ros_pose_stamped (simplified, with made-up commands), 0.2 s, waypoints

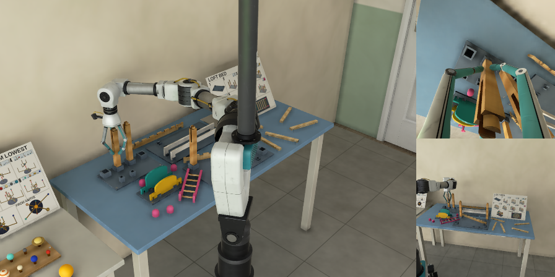R 652 -461 102, 0 0 -100, -50 -87 0, 19, tips 0 -11 200, 16 9 201, -16 9 201. Base. Camera -216 1224 1296, 21 -83 -52, -97 -25 0
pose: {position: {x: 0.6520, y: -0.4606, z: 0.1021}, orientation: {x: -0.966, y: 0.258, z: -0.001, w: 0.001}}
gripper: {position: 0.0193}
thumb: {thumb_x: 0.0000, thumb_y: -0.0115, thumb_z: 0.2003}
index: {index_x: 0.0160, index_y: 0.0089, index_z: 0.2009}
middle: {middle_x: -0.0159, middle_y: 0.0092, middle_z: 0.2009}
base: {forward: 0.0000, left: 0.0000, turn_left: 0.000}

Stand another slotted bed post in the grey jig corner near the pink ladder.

pose: {position: {x: 0.6521, y: -0.4605, z: 0.1014}, orientation: {x: -0.966, y: 0.258, z: -0.001, w: 0.002}}
gripper: {position: 0.0043}
thumb: {thumb_x: 0.0000, thumb_y: -0.0045, thumb_z: 0.1990}
index: {index_x: -0.0027, index_y: 0.0043, index_z: 0.1949}
middle: {middle_x: 0.0030, middle_y: 0.0037, middle_z: 0.1957}
base: {forward: -0.0002, left: 0.0000, turn_left: 0.000}
